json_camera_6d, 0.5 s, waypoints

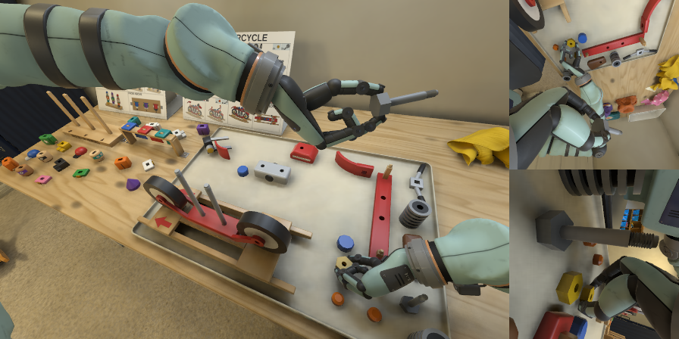R 173 183 401, -31 10 94, -81 50 -32, 12, tips 12 22 104, 13 56 105, 6 37 56. L 136 -71 241, 97 -20 -17, -24 -91 -33, 10, tips 14 -23 104, 13 -54 105, 5 -38 53. Base. Head 25 31. Camera 455, -13 -67 -73
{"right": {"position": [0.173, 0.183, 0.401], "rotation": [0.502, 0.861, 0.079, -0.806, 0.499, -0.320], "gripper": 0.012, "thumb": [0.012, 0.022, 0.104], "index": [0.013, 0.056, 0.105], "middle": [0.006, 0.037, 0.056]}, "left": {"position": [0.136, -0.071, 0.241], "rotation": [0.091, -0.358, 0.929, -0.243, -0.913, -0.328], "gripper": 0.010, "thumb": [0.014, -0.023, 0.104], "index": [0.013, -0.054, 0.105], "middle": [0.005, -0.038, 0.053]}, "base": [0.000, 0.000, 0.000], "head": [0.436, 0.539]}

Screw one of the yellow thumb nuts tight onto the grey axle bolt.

{"right": {"position": [0.168, 0.160, 0.375], "rotation": [0.502, 0.861, 0.079, -0.806, 0.499, -0.319], "gripper": 0.000, "thumb": [0.013, 0.035, 0.101], "index": [0.015, 0.042, 0.101], "middle": [0.006, 0.038, 0.053]}, "left": {"position": [0.044, -0.100, 0.242], "rotation": [0.045, -0.253, 0.966, -0.428, -0.879, -0.210], "gripper": 0.000, "thumb": [0.015, -0.036, 0.100], "index": [0.015, -0.041, 0.102], "middle": [0.005, -0.038, 0.052]}, "base": [0.000, 0.000, 0.000], "head": [0.436, 0.539]}
